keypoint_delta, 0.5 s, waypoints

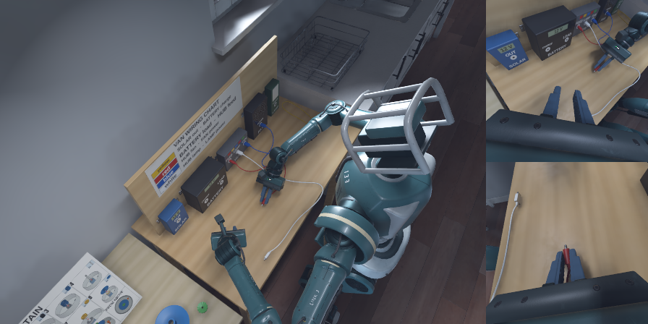R 0 1277 704, -31 77 -55, -87 0 49, 12. L -127 1097 489, -7 74 67, 100 1 9, 25. Base. Camera 1314, -6 81 58, 100 7 0

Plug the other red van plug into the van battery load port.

R457451484439500541470499541 L500500500 B500500500
